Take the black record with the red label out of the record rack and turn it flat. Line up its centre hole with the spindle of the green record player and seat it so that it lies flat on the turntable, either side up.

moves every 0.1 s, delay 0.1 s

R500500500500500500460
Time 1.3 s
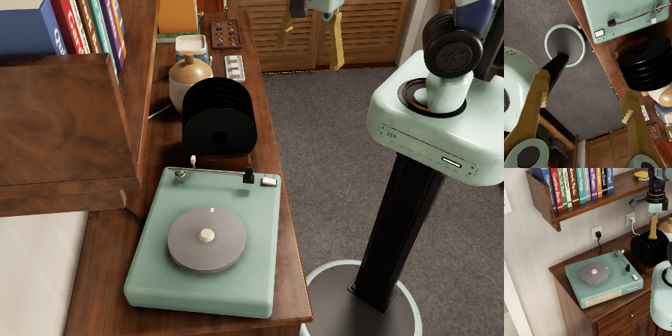C545 R527599418500600500422500562100e576531407

R498502501500502501460
R496506503501505504460
R494512506502508506500
R492517509503510508460
R489520511504512509460
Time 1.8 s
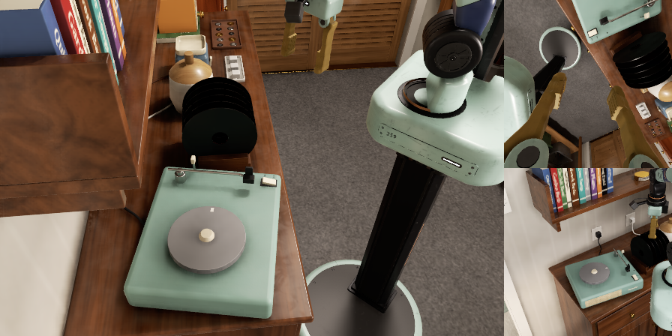C545 R524605421491600504431491572041e576531407

R488521513505514510460
R487523514505514511482
R487524515505514512500
R487524516505514513500
R486524517504513515500
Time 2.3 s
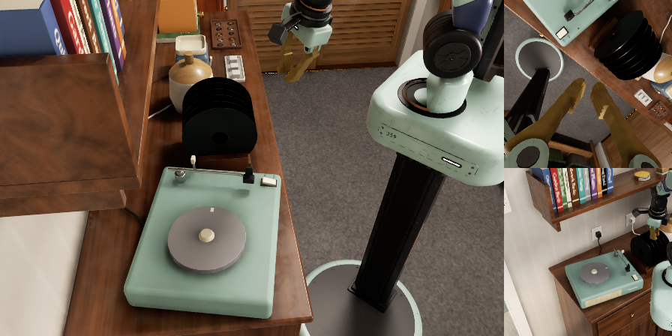C545 R517617429475596515453474584010e572531409

R485524516501511515500
R485524515497509515500
R485523515495508514500
R487521513492507513500
R489520511488506513500
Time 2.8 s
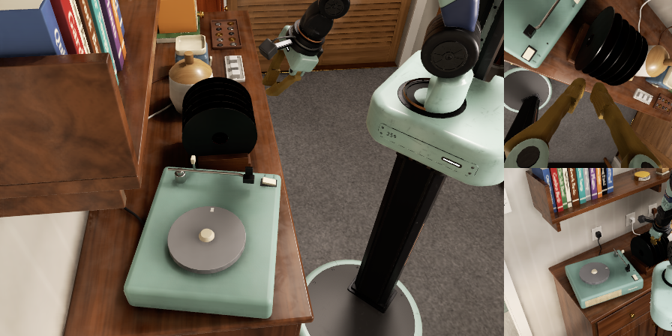C545 R509631437452587514477472593010e561535416

R490519508486505512500
R490517509486505511500
R491516510485505511500
R493514509486504510500
R494511507488502509500
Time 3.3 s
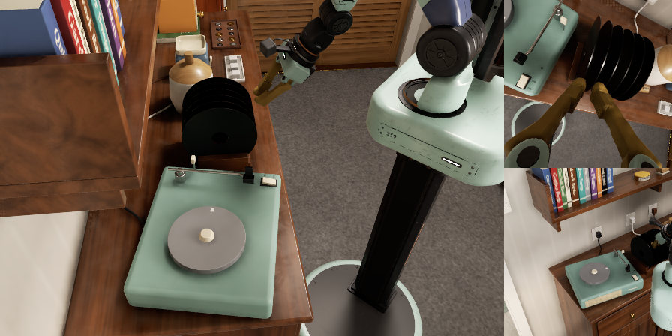C545 R504640441437577496488495599010e554545431

R496507505491501506500
hold
hold
hold
R497504497
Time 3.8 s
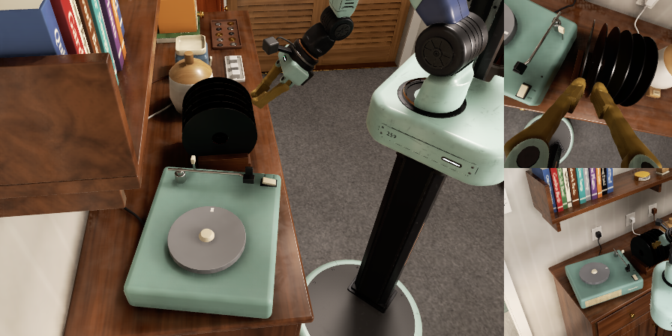C545 R504641442434575492489500599010e553548436

R493508494
R490512492
R488514492500501501500
R488513495
R489511498
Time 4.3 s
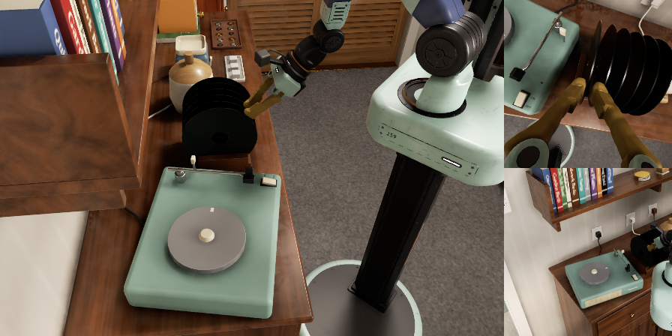C545 R498647439433574493489500599010e547554435

R492509499
R495506500
R498503500
hold
R500500500
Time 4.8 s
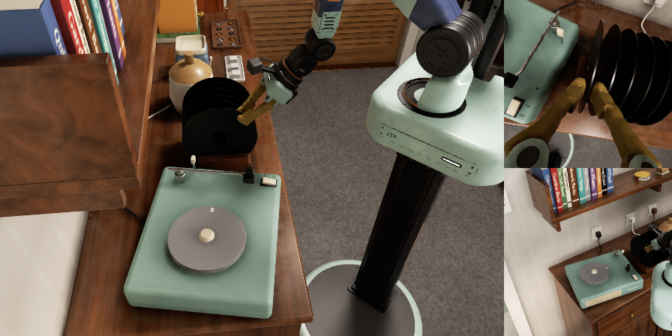C545 R496650438433574493489500599010e545557435

R500500500500500500490
hold
hold
hold
hold
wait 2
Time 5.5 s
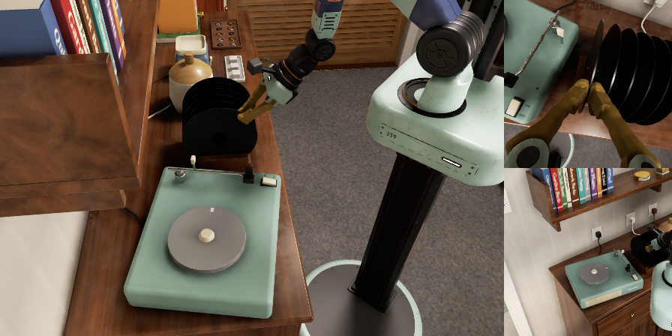C545 R496650438433574493489500599001e545557435

hold
R500496500
R500491500
R500481500
R500471500
R500461500
R500457499
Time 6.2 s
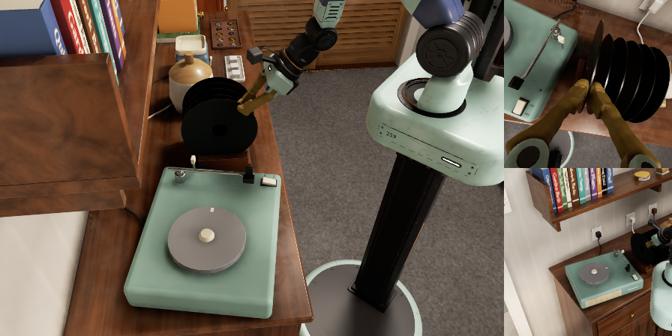C545 R496638439433574493490500599001e551547430

R499463500
R499475500
R499487501
hold
R499500500500500500500
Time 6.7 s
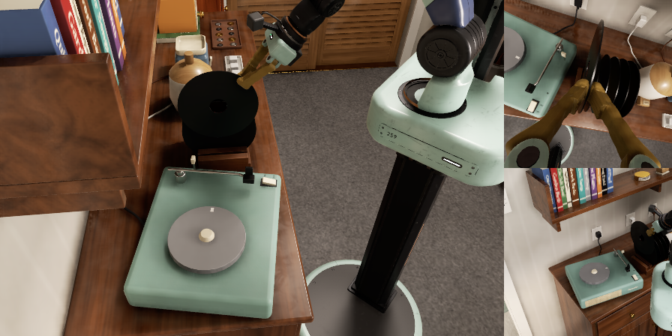C545 R496626438433574493489500599001e557540425

hold
hold
R501495495501499500500
R501489490503498501500
R499482482505495501500
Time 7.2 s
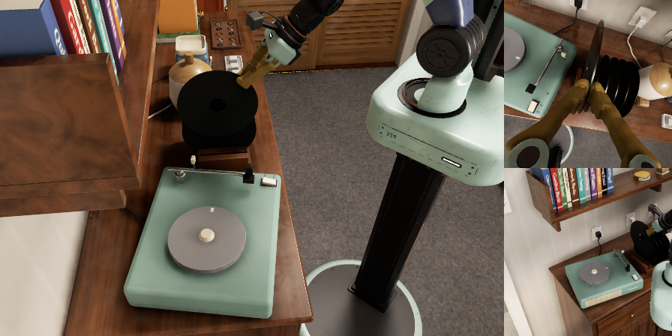C545 R496625437433574494489499599001e559538423

R498479475507493500500
R497480472509493498500
R496484471511493496500
R496491471513493495500
R498497472515494495500
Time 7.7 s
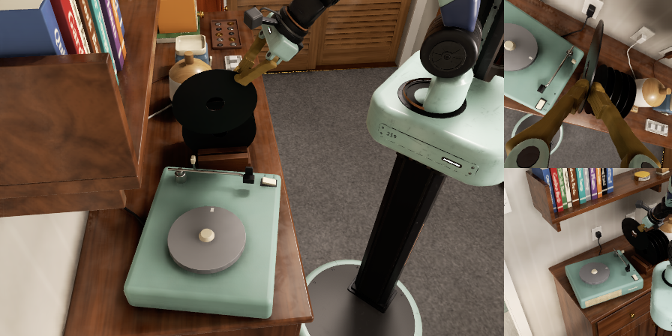C545 R495615422438578501476480595001e566533411

R499500476514496497500
R498500480512497499500
R498502482511497501500
R500505480514497503500
R501506475516496505500
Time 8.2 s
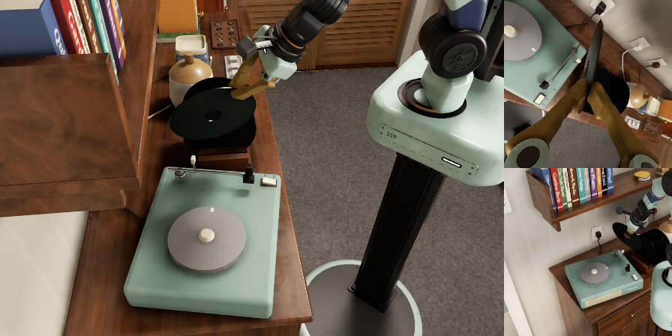C545 R494616412439578516471460587001e564533404

R502507473516495507500
R502508474516494508500
R502510476515494510500
R503513478514493511500
R503516479513491510500
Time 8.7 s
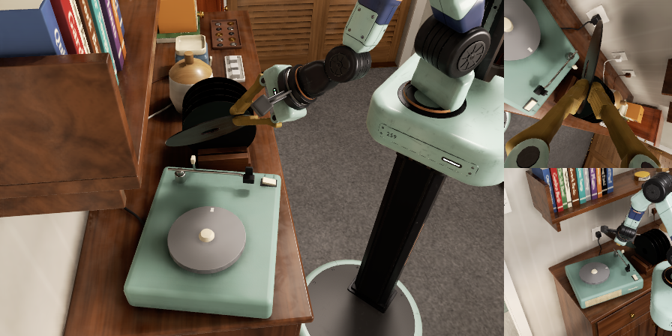C545 R495621398426560531472432568001e556540389

R504518479513490509500
R505521480513489509500
R505524482513488508500
R504526483513487508500
R503527483512487507500
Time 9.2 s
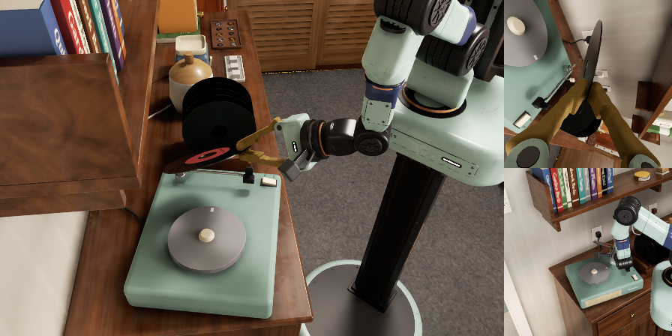C545 R497632388412538527475413543001e548561370

R502528483512488507500
R502528482512488507500
R502529481512487507500
R503529481511487507500
R503527482510489506500
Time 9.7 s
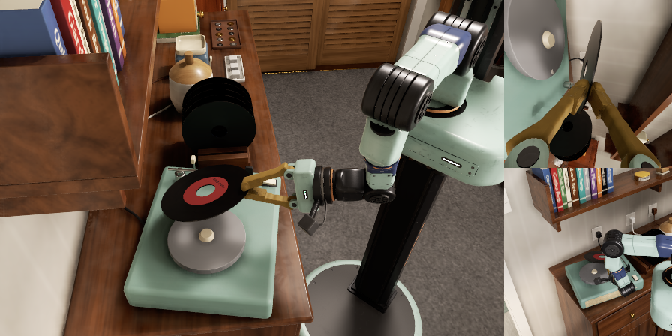C545 R499648377402518511484402514001e550588361

R502524484509490505500
R501519488508493505500
R501513492506495504500
R501507495503497502500
hold
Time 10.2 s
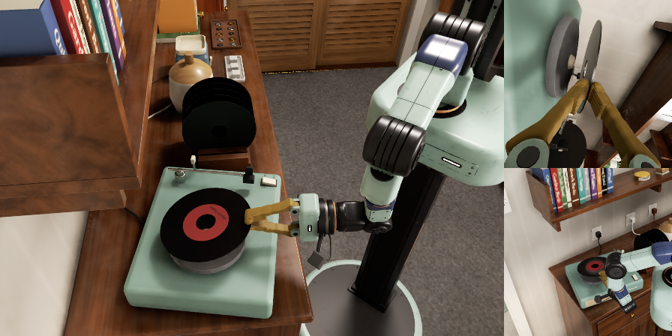C545 R499657371400508501492400501001e553602362

hold
R499500501
hold
hold
R500503500501500499500
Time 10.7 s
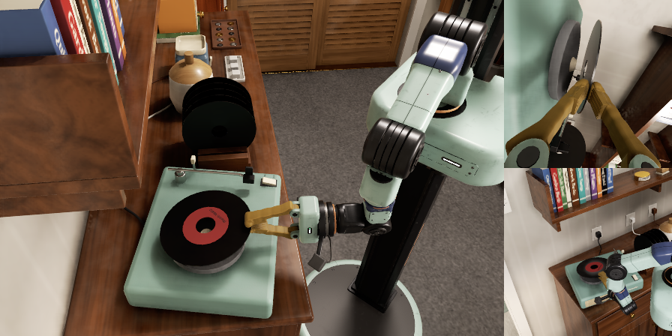C545 R499657371400509501491400500001e553602362

R501507500501500497500
R501511499500500495500
R500514499499500493500
R500515499500500493500
R500513500500500494500
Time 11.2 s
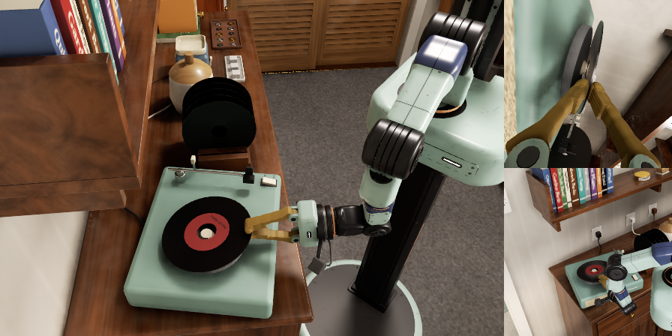C545 R499664371402518501482402500001e552603363

R500510500500500495500
R500507500500500496500
hold
R499501500
R499501500500500499500
hold
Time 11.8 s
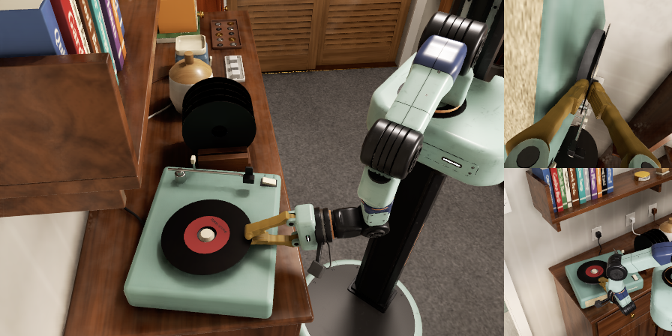C545 R499666370402522501478402500001e552603363

R500500500500500500510
hold
hold
R500501500500500498500
R502502500500500497504
R506502500500500497500
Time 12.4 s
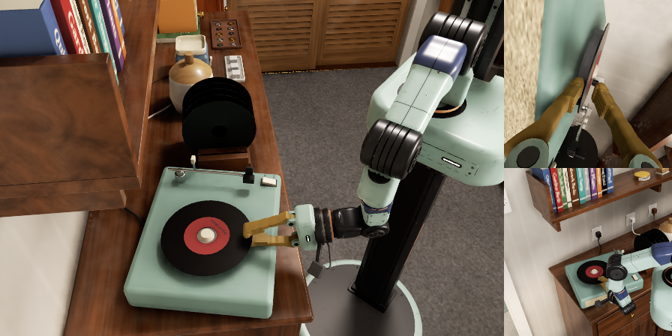C545 R500666370403524501476403500015e552602363

R511503500500500497500
R516500500500500496500
R518495500500500494525
R517483499500500491500
R516473500500500487500
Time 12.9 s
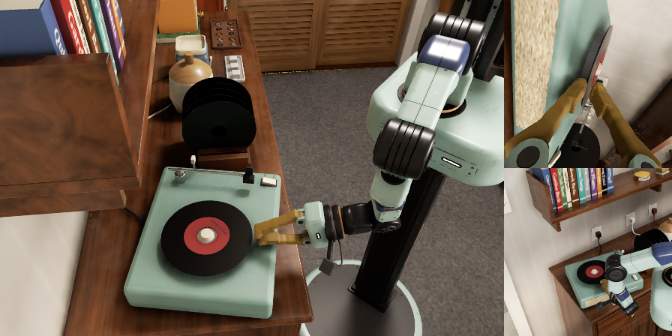C545 R507664370406533501467406500007e557595358

R515467500500500485500
R515465500500501485500
R513471501500501488500
R509479501500500491500
R504489500500500495500
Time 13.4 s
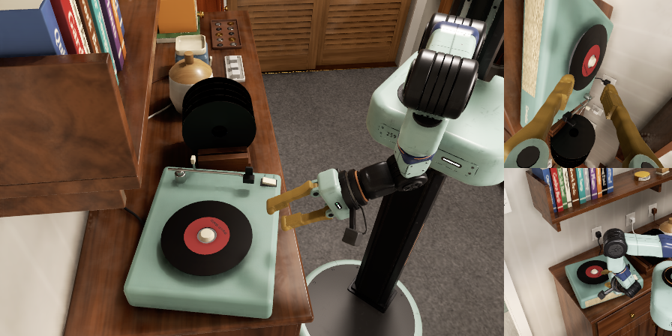C545 R515648370416555500445416500040e559566360

R501496500
hold
hold
hold
hold
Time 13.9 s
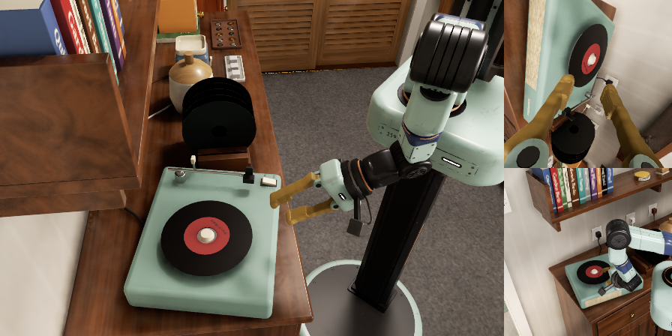C545 R515647370417556501444417500040e559564360

hold
hold
hold
hold
hold
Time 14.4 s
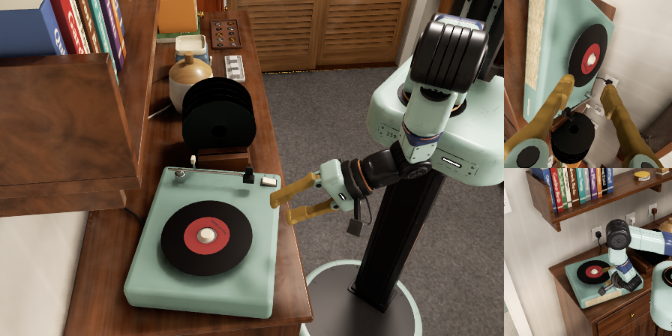C545 R515647370417556501444417500040e559564360

hold
hold
hold
hold
hold
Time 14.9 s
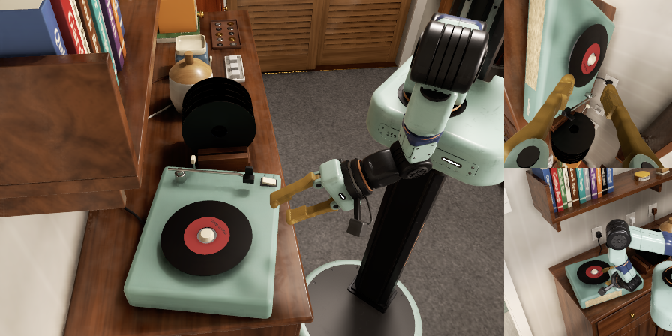C545 R515647370417556501444417500040e559564360

done
